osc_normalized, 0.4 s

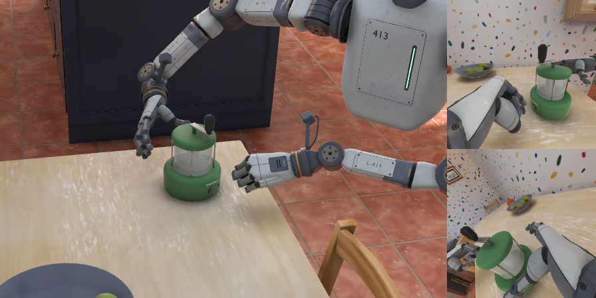R 315 -424 847, 18 90 -41, 98 -20 -1, 96, tips 15 -31 112, 21 123 113, 4 124 113, -12 125 110, -29 120 89. L 337 -236 825, -8 -71 -70, -82 45 -36, 0, tips 21 -44 81, 17 -50 123, 6 -44 75, -10 -40 66, -22 -38 60. Camera 1621 402 1747, -76 -40 -51, -50 87 6

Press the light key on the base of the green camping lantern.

[-0.071, -0.088, 0.074, 0.003, 0.013, -0.174, -1.00, 0.000, 0.000, 0.000, 0.000, 0.000, 0.000, 0.000, 0.000, 0.000, 0.000, 0.000, 0.000, 0.000, 0.000, 0.000, 0.000, 0.000, 0.000, 0.000, 0.000, 0.000, 1.00, 0.000, 0.000, 0.000, 0.000, 0.000, 0.000, 0.000, 0.000, 0.000, 0.000, 0.000, 0.000, 0.000, 0.000, 0.000]
